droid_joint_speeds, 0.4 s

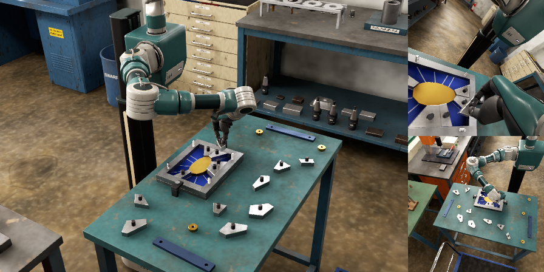R joints 99 53 -104 99 -51 95 70, 419 -188 101, 0 1 -100, -89 45 1, 2, tips 15 35 125, 16 58 126, 7 45 63, -10 43 56, -22 42 51. Torso joints 649. Base. Camera 1051 -1426 993, -42 74 -53, 88 48 -3

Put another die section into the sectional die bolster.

[-0.02, 0.22, -0.04, -0.28, -0.28, 0.46, -0.78, 1.00, 0.000, 0.000, 0.000, 0.000, 0.000, 0.000, 0.000, 0.000, 0.000, 0.000, 0.000, 0.000, 0.000, 0.000, 0.000, 0.004, 0.000, 0.000, 0.000]
